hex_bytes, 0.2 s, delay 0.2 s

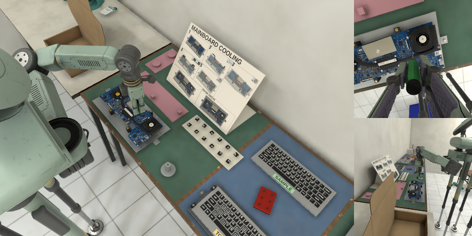R -157 828 657, 0 100 0, 41 0 -91, 20. Base. Camera 974, 0 81 59, 100 0 0

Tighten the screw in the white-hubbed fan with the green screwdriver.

7FC805800805805DB3FFF800800800
